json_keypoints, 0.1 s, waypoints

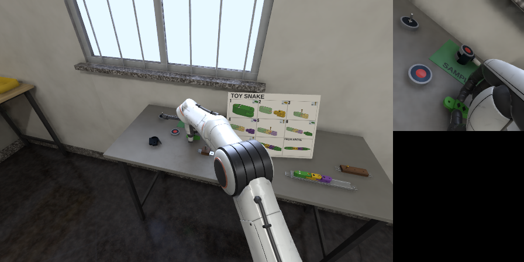R 735 482 7, 1 0 -100, 99 13 1, 5, tips 24 45 154, 26 82 157, 9 62 91, -14 58 81, -31 58 74. Base. Camera 22 189 677, 73 28 -63, 36 -93 0
{"arm": {"points": [734.3, 482.1, 127.0, 722.8, 480.7, 6.9, 748.0, 484.0, 7.1], "thumb": [24.4, 45.4, 154.1], "index": [25.5, 82.4, 156.7], "middle": [9.1, 61.8, 91.0], "ring": [-14.2, 57.9, 81.5], "little": [-30.5, 58.2, 73.9]}, "base": [0.0, 0.0, 0.000]}

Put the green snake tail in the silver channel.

{"arm": {"points": [734.4, 482.1, 131.0, 725.5, 481.1, 10.9, 745.3, 483.7, 11.1], "thumb": [25.3, 53.0, 151.3], "index": [26.7, 74.9, 153.4], "middle": [9.1, 63.8, 89.0], "ring": [-14.3, 61.2, 79.4], "little": [-30.2, 58.5, 72.7]}, "base": [0.0, 0.9, 0.000]}
